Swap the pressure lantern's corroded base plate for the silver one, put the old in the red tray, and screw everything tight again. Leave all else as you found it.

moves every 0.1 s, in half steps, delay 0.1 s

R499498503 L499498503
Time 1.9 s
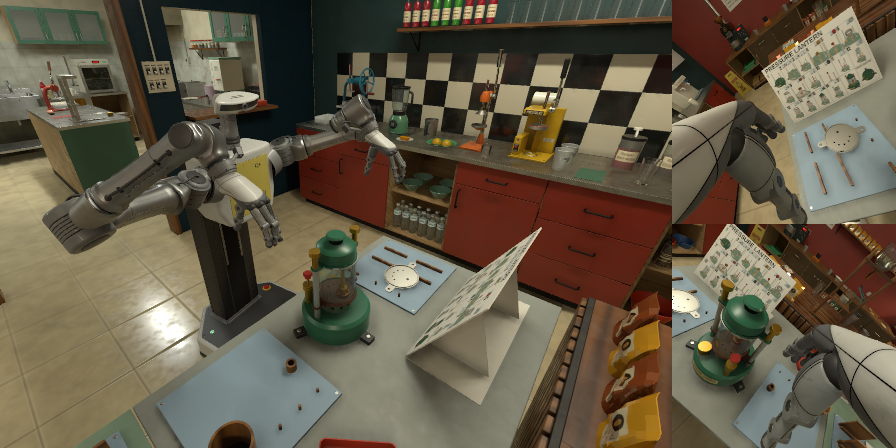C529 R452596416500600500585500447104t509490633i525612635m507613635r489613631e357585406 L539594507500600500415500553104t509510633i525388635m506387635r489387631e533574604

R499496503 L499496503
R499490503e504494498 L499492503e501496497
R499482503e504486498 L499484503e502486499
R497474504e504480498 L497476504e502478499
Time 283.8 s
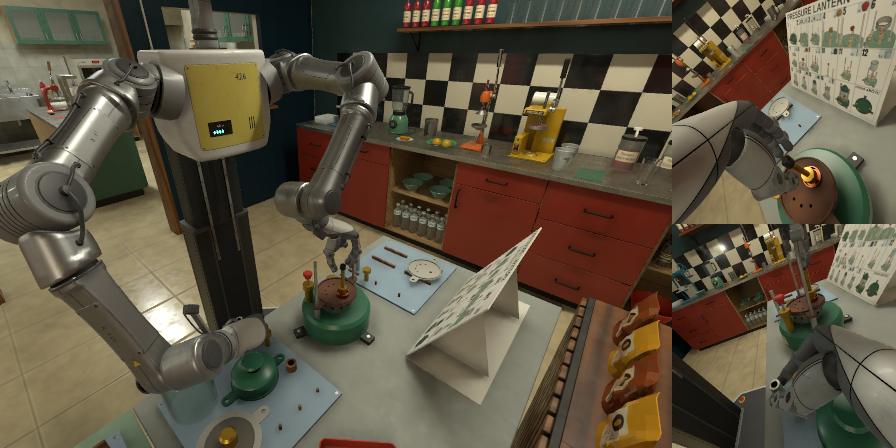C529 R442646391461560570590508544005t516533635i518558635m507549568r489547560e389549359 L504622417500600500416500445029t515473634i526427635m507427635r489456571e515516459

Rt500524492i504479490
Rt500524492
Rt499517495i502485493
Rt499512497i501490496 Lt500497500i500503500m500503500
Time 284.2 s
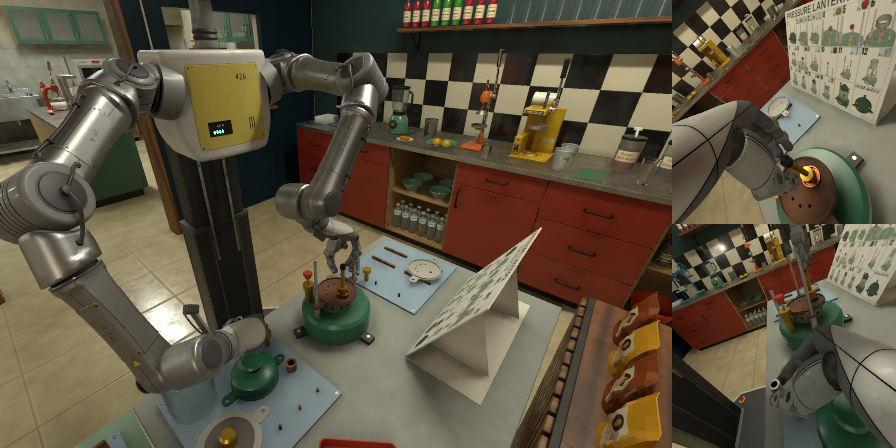C529 R442646391461560570590508544004t516533635i518558635m507549568r489547560e389549359 L504622417500600500416500445029t515473634i526427635m507427635r489456571e515517458

Rt499512497i502489496 Lt501496500i500505500m500505500
Rt499512497 Li500505500
Rt499513497i502487496 Lt501497500i500505500m500505500
Rt499512497i502488496 Lt500497500i500505500m500505500
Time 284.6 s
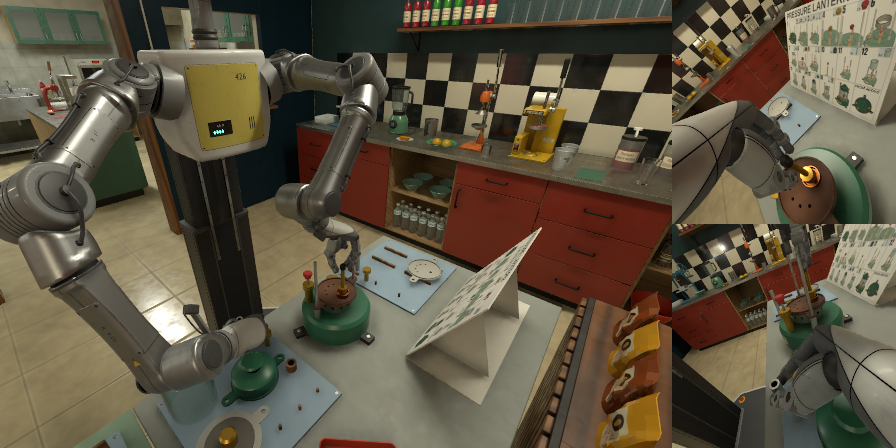C529 R442646391461560570590508544005t516533635i518559636m507549568r489547560e389549359 L504622417500600500416500445021t515469634i526432635m507432635r489456571e515517458

Rt499512497 Li500505500m500505500
Rt499514496i502486494 Lt500497501i500505500m500505500
Rt499512497i501488495 Lt500497501i500505500m500505500
Rt499512497 Lt501496500i500506500m500500499
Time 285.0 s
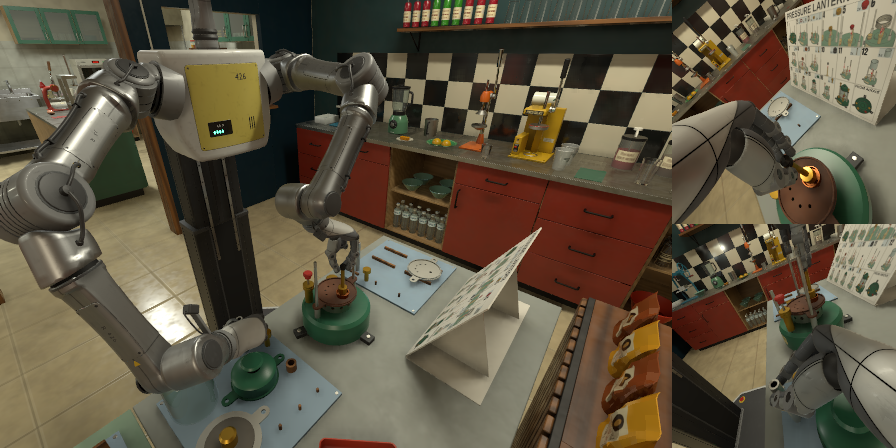C529 R442646391461560570590508544005t515532635i518558636m507549568r489547560e389549359 L504622417500600500416500445013t516466634i526437636m507437636r489456571e515517458

Rt499513497 Lt501494500i500500499m500499500
Rt499512497 Lt500498499i500502499m500502499
Rt499512497 Lt501491497i498506498m499507498r500500499
Rt499513497 Lt501484494i497512496m499511495r500500497
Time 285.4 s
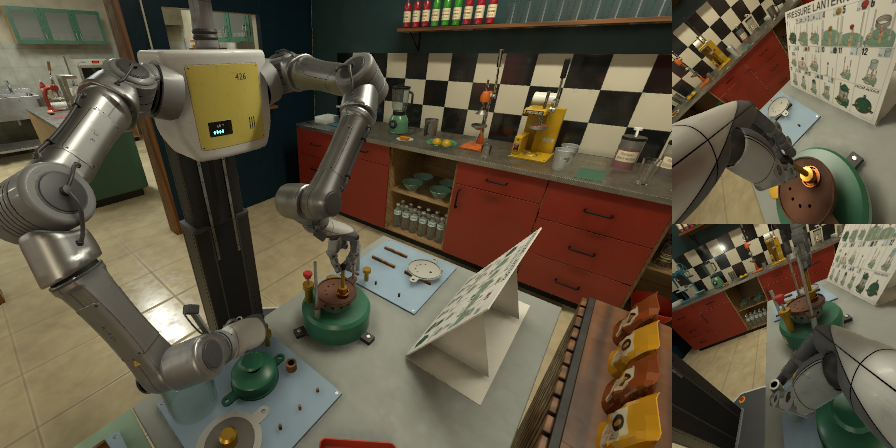C529 R442646391461560570590508544005t515532635i518558636m507549568r489547560e389549359 L504622417500600500416500445009t516463635i526438636m507436636r489456571e515517458

Rt499513497i501489496 Lt501484495m499510496
Rt499513497 L500498503498488501500t501485495i498509496r500500497
Rt499514496i502488495 L498498504498468501500t501485495i498508497r500500497
Rt500515495i503485494 L500498503500442500500t501485495r500500497
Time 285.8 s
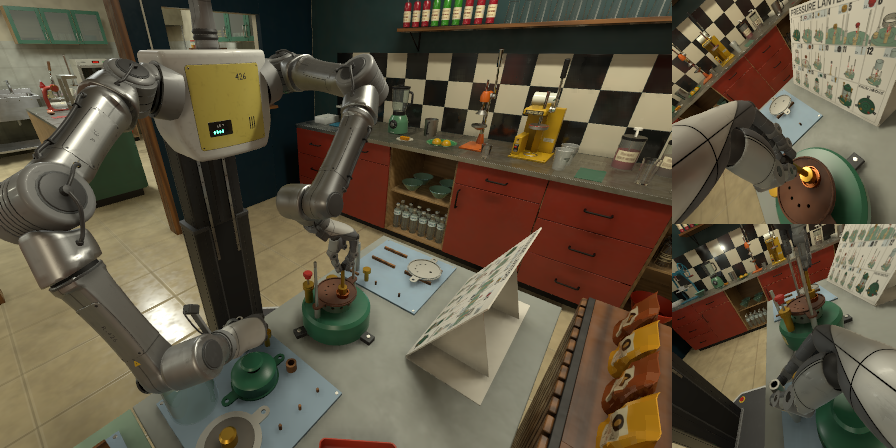C529 R442646391461560570590508544005t515533635i518558636m507549568r489547560e389549359 L504622417500600499420500440006t516462634i526441635m506438635r489456567e515518459

Rt500517495i503483493 L500498503500414500500t501485495r500499497
Rt499512497i501489496 L500498503498400501500t501484494i498509496r500499497
Rt499512497 L501498504498398501500t501482494i498510496m500511495r500499497
Rt499514497i502487495 L499498506498396501500t501481493i498510496m500513494r500499497
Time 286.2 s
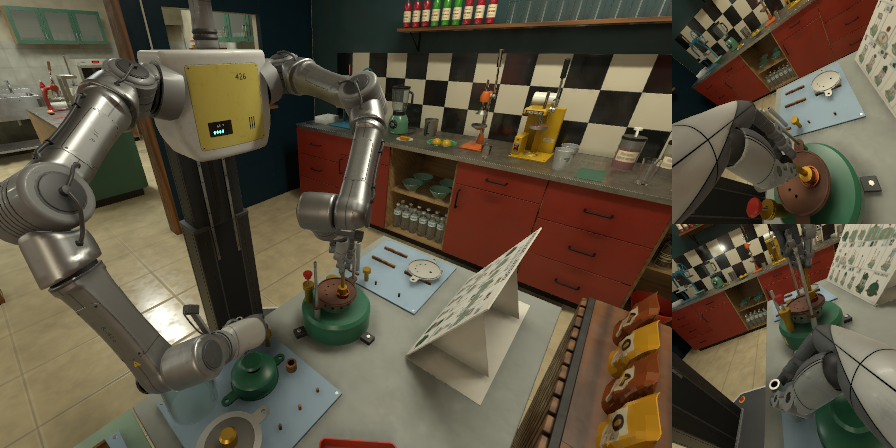C529 R442646391461560570590508544005t516533635i518558635m507549568r489547560e389549359 L505622417501600499474500403005t517461634i526442635m506437636r489455563e516526460

R498498504t499516496i503484494 L496498505498396501500t501480492i498508497m500515492
Rt499518495i503482493 L496498505498396501500t501480492r500499498
Rt500520494i504481492 L498498504498396501500t501480492r500499499
Rt499514496i503487495 L498498504498396501500t501480493m498515493
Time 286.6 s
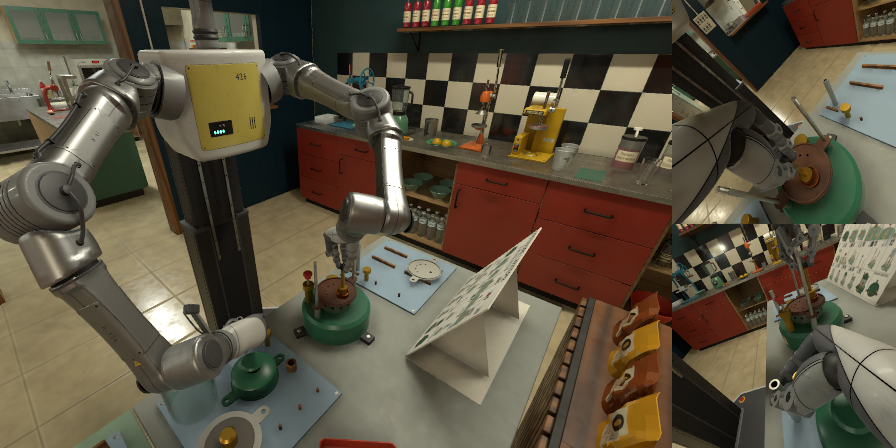C529 R443646391461560570590508544005t516533635i518558636m507549568r489547560e389549359 L505622417501600500551499414004t517461634i526444634m508436636r489454560e523536467

Rt499512497i501489496 L498498504498396501500t500480493i498506498
Rt499512497 L497498502497396502500t500480492m498516492
Rt499512497 L497498502497396502500t500480492e557508587
Rt499512497 L497498502498396501500t500480492i498507497
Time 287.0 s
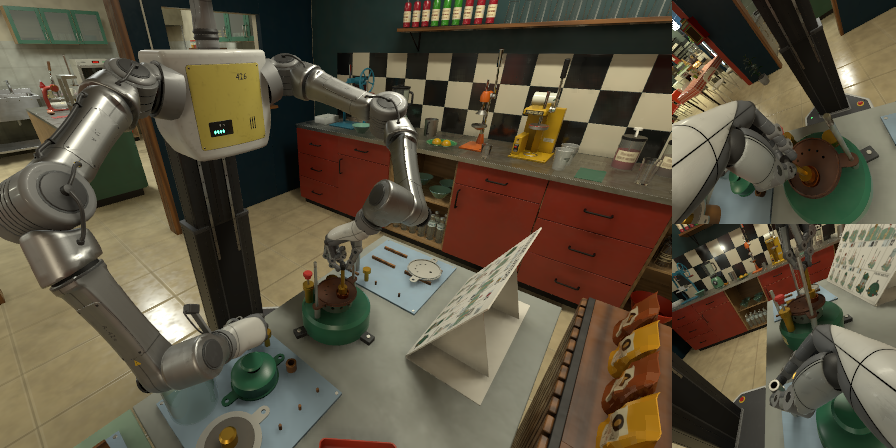C529 R443646391461560570590508544005t515532635i518558636m507549568r489547560e389549359 L505622418501600500597499477004t517460634i526444635m507437636r489454560e536540483

Rt500512497 L498498501498396501500t500480492
Rt500512497 L498498501497396502500t500480492
Rt500512497 L498498501497396502500t500480493i498506498
Rt500512497 L500496500498406501500t500480493i498505498
